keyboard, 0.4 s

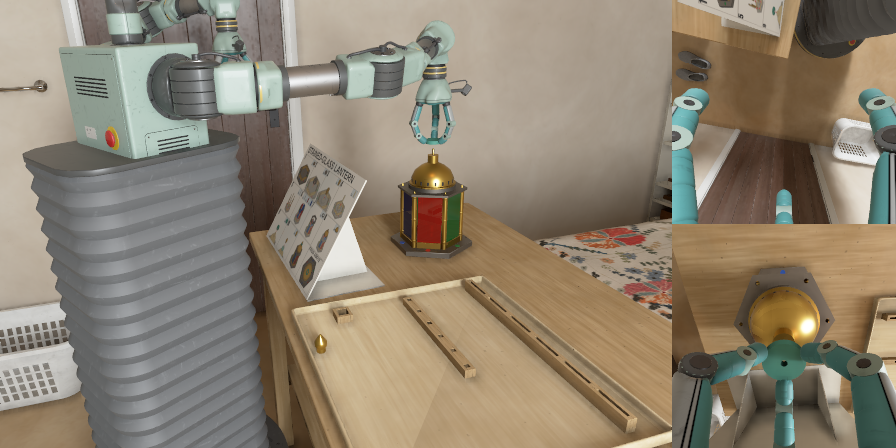R 239 294 1377, 1 100 1, -28 1 -96, 35, tips 0 -26 146, 22 13 146, -22 13 146. L -300 168 1568, 0 100 0, -52 0 -85, 142, tips 0 82 147, 71 -41 147, -71 -41 147. Base. Camera 1371, -1 35 93, 100 4 0

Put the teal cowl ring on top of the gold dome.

R> f1 s1 x15 L> s1
